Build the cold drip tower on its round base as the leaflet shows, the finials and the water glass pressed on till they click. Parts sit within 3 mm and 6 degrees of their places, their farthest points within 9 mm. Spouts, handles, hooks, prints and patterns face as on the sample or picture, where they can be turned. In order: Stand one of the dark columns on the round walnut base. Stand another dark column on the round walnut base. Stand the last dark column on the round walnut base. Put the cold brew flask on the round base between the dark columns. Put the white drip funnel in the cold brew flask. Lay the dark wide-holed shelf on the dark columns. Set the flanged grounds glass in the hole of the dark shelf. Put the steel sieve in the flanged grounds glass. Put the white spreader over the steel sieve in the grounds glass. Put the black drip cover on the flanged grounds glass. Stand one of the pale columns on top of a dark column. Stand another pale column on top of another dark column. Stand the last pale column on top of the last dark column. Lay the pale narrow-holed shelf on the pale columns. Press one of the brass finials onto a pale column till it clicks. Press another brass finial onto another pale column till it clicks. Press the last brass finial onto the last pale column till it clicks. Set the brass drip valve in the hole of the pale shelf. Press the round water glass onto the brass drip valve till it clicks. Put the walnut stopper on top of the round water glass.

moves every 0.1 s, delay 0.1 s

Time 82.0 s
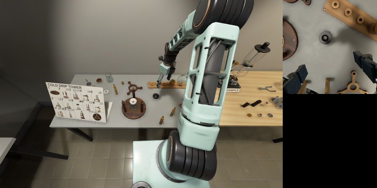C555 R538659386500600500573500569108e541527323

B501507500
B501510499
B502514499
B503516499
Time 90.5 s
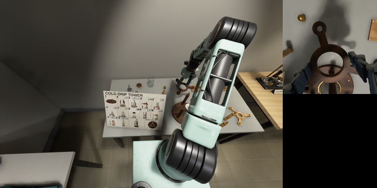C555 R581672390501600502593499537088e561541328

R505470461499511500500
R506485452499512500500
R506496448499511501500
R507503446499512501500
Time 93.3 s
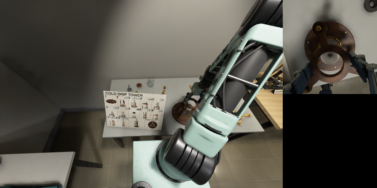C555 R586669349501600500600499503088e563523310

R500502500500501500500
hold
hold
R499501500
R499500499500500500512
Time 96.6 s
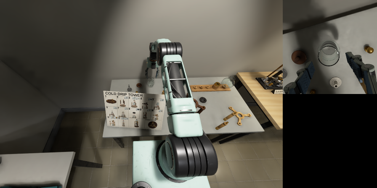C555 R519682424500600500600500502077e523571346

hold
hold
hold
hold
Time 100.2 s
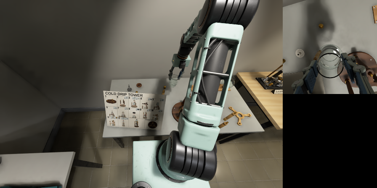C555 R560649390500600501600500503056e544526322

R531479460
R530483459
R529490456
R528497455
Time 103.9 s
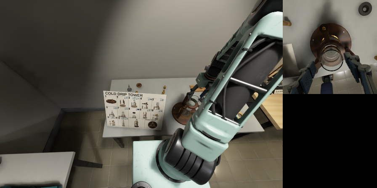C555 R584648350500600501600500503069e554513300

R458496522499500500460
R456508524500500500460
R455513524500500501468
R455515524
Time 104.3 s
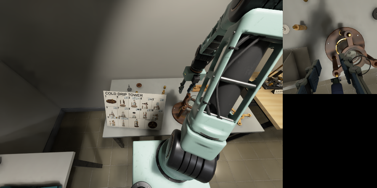C555 R566648359500600500600500502038e546512303

R455517524
R456517524
R456516523
R456516523
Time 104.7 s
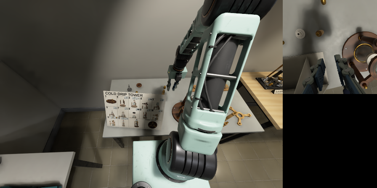C555 R546655370500600499600500503026e539517312

R455517523
R456517523
R456517523
R456517523
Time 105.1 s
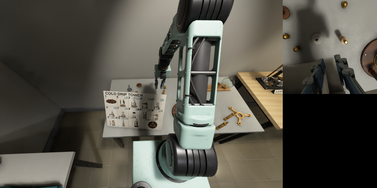C555 R527662380499600499600501503026e529524322

R455517524
R455517524501500500500
R457516523
R456516523
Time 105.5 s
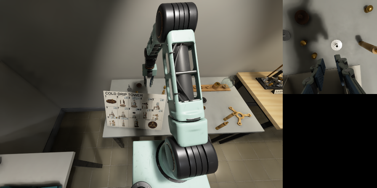C555 R507670390500600499600500503026e518534330

R456517523
R455517524
R456517524
R457516523
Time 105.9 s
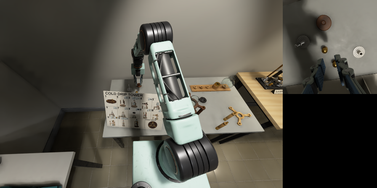C555 R487677401500600499600500503026e507548336

R458516522
R462514520
R471511516
R481507511
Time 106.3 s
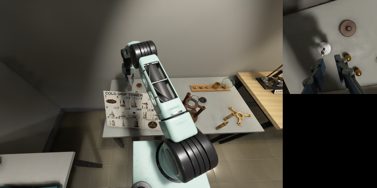C555 R470684410500600499600500503026e497566340

R492503505
hold
hold
hold
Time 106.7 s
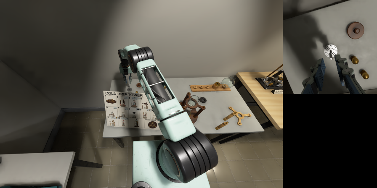C555 R466685412499600500600501503026e495572341

hold
R502509500
R503518499
R502520499
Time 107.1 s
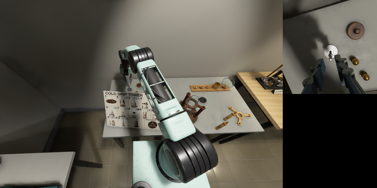C555 R467688412499600500600501503026e495573341

R500515500
R500509500
R500503500
R500500500
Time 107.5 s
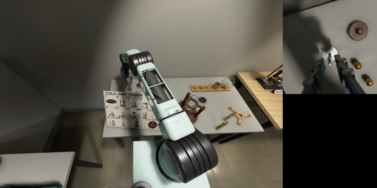C555 R467694412499600500600501503026e495578341

R500500500500500500474
hold
hold
hold
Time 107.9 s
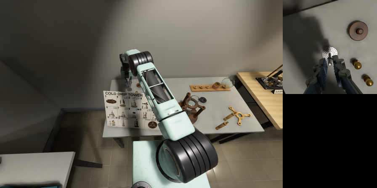C555 R467694412499600500600501503010e495578341

hold
hold
R500499500
R500495500
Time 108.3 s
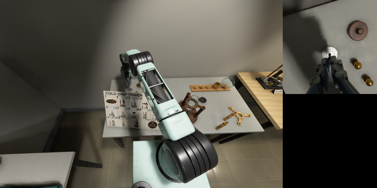C555 R467694412499600500600501503006e495578341

R502489499
R510479494
R521471489
R532468484
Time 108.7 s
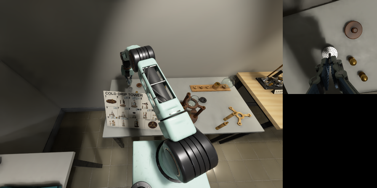C555 R470687410499600500600501503006e496571341

R539469479
R543472477
R544475477
R545477476
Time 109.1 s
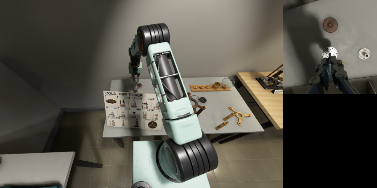C555 R487674401499600501600501503006e505549336

R545477476
R544477476
R545477476
R546477476
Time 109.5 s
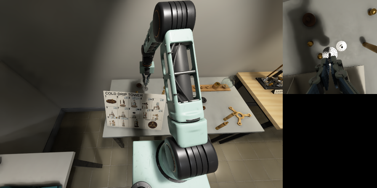C555 R507664390499600501600501503006e516533329

R545477477
R545476477
R544477476
R544477476
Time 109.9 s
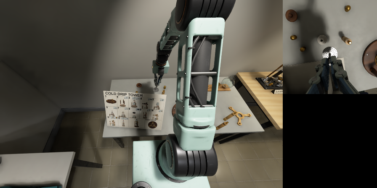C555 R527653380499600501600501503006e527521319

R544477477
R545477477
R545477476
R544477477
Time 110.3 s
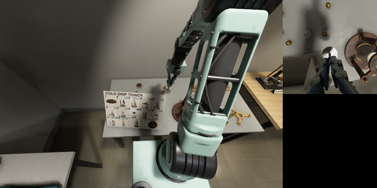C555 R547643369499600501600501503006e536513307

R545477476
R546478476
R546481476
R546491476
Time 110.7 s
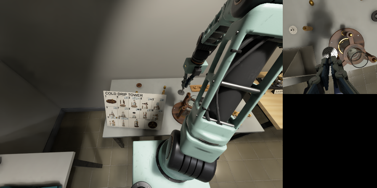C555 R567633359499600501600501503006e541507296

R544501477
R537505481
R525505487
R512502494
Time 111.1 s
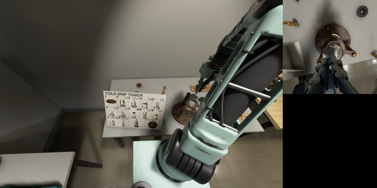C555 R584633349499600500600501503006e547507292

hold
R500500500
hold
R500502500
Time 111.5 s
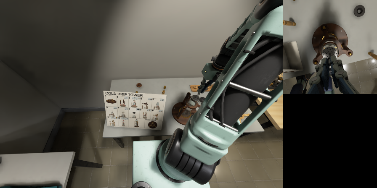C555 R586634348500600500600500503006e548507292

R500509500
R500518501
R500524501
R500527500
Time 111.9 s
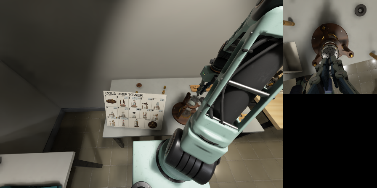C555 R586639349500600500600500503006e549508295

R500527500
R500527500
R500525500
R500522500
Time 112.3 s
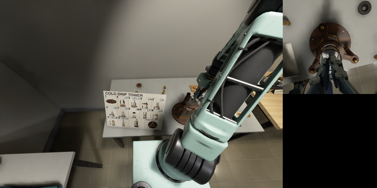C555 R586651349500600500600500503006e554513301

R500516500
R500510500
R500505499
hold
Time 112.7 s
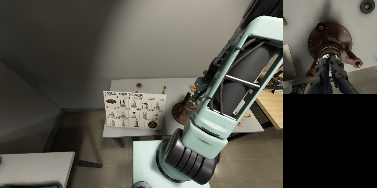C555 R586658349500600500600500503006e556516305

hold
hold
R500501500500500500510
R500501500500500500507
hold
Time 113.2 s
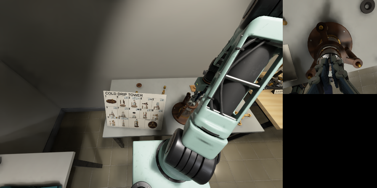C555 R586658348500600500600500503011e556517306

hold
R500497500
R500492500
R500485500
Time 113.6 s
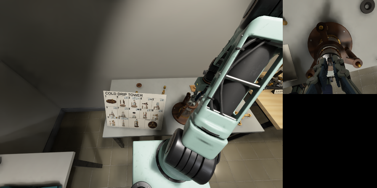C555 R586657348500600500600500503013e556516305

R500479500
R492476505
R478476513500501500500
R465484520500502500522
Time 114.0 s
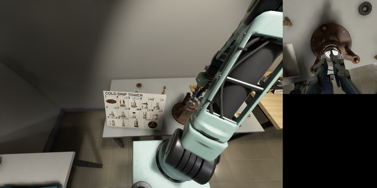C555 R584648350500600501600500502013e552512301

R459499524500503500500
R458512524500503500500
R459518524500503500500
R459520524500503500500
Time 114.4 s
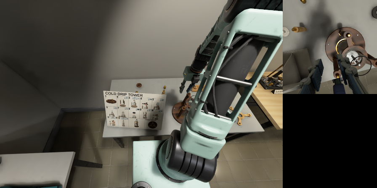C555 R566648360500600500600500498036e544512304

R459522524
R460523523500502501500
R460523523501503501500
R461522523501503500500
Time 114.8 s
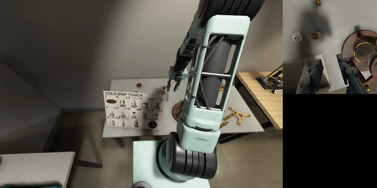C555 R548658371500600500600500494036e537519315

R460521523501503500500
R461524522
R464528521501502500500
R469534519500503500500
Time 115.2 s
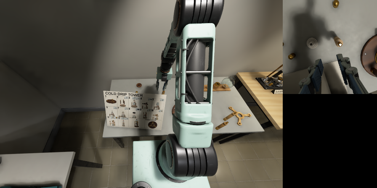C555 R531669380500600500600500490036e528527325

R475541515
R481545511501502501500
R483545510
R486539509501501500500
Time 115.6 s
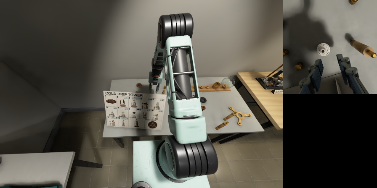C555 R521687387500600500599500487035e521542335

R489529506501501500500
R494517503
R498506501
R500501501
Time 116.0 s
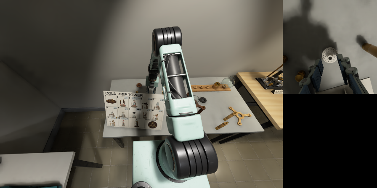C555 R517698389500600500599500486035e517554341

hold
hold
R501507499
R501515499500501500500
R501517499
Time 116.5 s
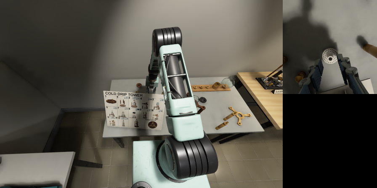C555 R517699389500600500599500486035e518555341

R501513500
R500507500
hold
hold
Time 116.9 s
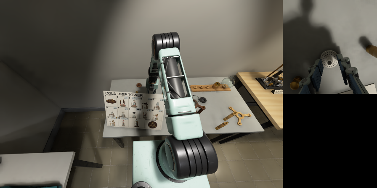C555 R517705389500600500599500485035e518559343

R500500500500500501471
hold
R500500500500500500500
hold
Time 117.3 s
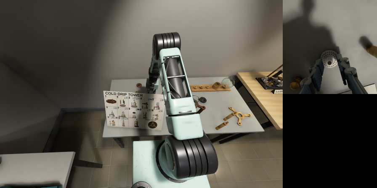C555 R517705389499600500599501485028e518559343

hold
hold
hold
R500496500
